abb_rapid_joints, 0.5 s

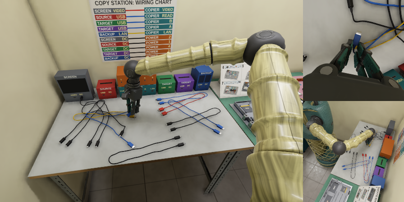R joints 110 39 63 106 -73 -69 -57, 712 -116 864, -6 10 -99, 89 45 -1, 15. Torso joints 555. Base. Head -18 40. Camera 131 -27 1413, 73 -24 -64, -31 -95 0
MoveAbsJ [109.8,39.2,63.1,106.1,-72.8,-69.5,-57.0], vmax, fine, tool0;
g_MoveTo 15.2;
Set_torso [554.9];
Set_base [0.0,0.0,0.0];
Set_head [-18.3,40.0];

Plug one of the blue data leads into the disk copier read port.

MoveAbsJ [113.9,37.8,57.6,106.1,-75.0,-62.5,-2.3], vmax, fine, tool0;
g_MoveTo 11.9;
Set_torso [553.9];
